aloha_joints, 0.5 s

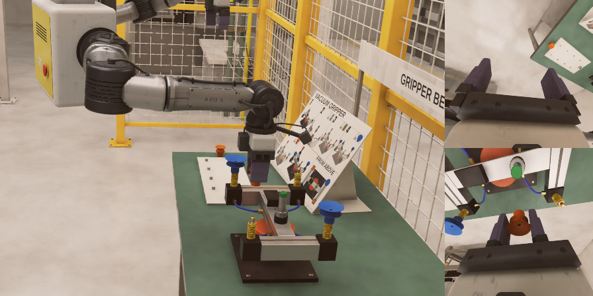R joints 83 111 -87 99 93 -86 9, 248 -689 241, 0 1 -100, -34 -94 -1, 36. L joints 96 35 -69 78 89 -115 43, 596 245 429, 0 0 -100, 0 -100 0, 94. Torso joints 370. Camera -401 -1733 740, 44 83 -34, 89 -45 6
[1.671, 0.610, -1.196, 1.355, 1.561, -2.010, 0.759, 1.00, 1.441, 1.939, -1.512, 1.736, 1.615, -1.500, 0.149, 0.39, 0.370]

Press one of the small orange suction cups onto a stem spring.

[1.672, 0.610, -1.197, 1.354, 1.560, -2.010, 0.758, 1.00, 1.416, 1.966, -1.568, 1.477, 1.647, -1.437, -0.141, 0.01, 0.370]
